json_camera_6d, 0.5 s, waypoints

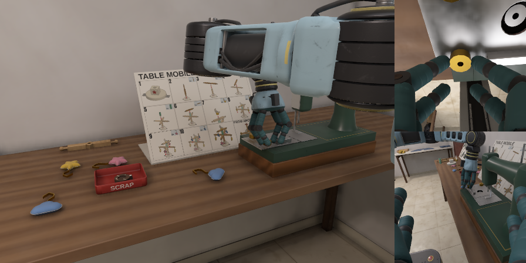R 633 -160 770, -99 13 -11, -13 -22 97, 112, tips 19 -66 131, 19 66 131, -19 66 131, -19 -66 131. L 202 22 787, 10 99 8, 95 -12 28, 21, tips 19 19 131, 19 -19 131, -19 -20 131, -19 20 131. Camera 370, -2 -95 -31
{"right": {"position": [0.633, -0.160, 0.770], "rotation": [-0.104, -0.965, -0.239, -0.134, -0.225, 0.965], "gripper": 0.112, "thumb": [0.019, -0.066, 0.131], "index": [0.019, 0.066, 0.131], "middle": [-0.019, 0.066, 0.131], "ring": [-0.019, -0.066, 0.131]}, "left": {"position": [0.202, 0.022, 0.787], "rotation": [-0.282, -0.045, 0.958, 0.954, -0.116, 0.275], "gripper": 0.021, "thumb": [0.019, 0.019, 0.131], "index": [0.019, -0.019, 0.131], "middle": [-0.019, -0.020, 0.131], "ring": [-0.019, 0.020, 0.131]}}

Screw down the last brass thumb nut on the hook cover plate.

{"right": {"position": [0.633, -0.160, 0.770], "rotation": [-0.105, -0.965, -0.240, -0.134, -0.226, 0.965], "gripper": 0.112, "thumb": [0.019, -0.066, 0.131], "index": [0.019, 0.066, 0.131], "middle": [-0.019, 0.066, 0.131], "ring": [-0.019, -0.066, 0.131]}, "left": {"position": [0.206, 0.023, 0.789], "rotation": [-0.506, 0.005, 0.862, 0.847, -0.185, 0.499], "gripper": 0.005, "thumb": [0.019, 0.010, 0.129], "index": [0.019, -0.005, 0.127], "middle": [-0.019, -0.008, 0.127], "ring": [-0.019, 0.008, 0.127]}}
